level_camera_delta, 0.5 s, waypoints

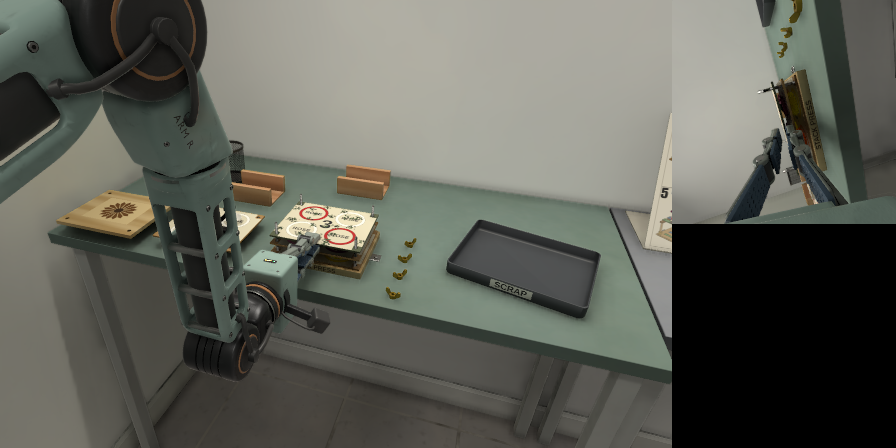R -41 418 638, 31 12 94, -4 99 -11, 11. Base. Camera 478, 1 51 86, 100 -1 0

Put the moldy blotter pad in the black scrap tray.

R504496512513500495489 B501500500
